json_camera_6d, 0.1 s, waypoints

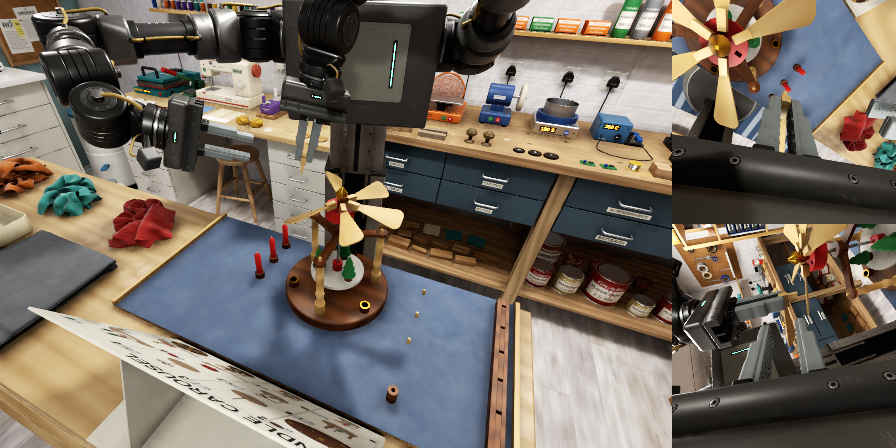R -158 -133 586, 92 13 37, -31 84 45, 24. L -57 -128 618, -23 83 50, -97 -15 -19, 9. Camera 587, 3 -81 -59
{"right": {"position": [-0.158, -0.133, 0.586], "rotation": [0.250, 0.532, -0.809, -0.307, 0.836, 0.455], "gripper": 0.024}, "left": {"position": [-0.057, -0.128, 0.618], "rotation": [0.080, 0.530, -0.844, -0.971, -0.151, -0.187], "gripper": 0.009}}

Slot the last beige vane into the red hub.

{"right": {"position": [-0.158, -0.134, 0.586], "rotation": [0.249, 0.535, -0.808, -0.315, 0.833, 0.455], "gripper": 0.024}, "left": {"position": [-0.048, -0.125, 0.615], "rotation": [0.475, 0.541, -0.694, -0.866, 0.147, -0.478], "gripper": 0.000}}
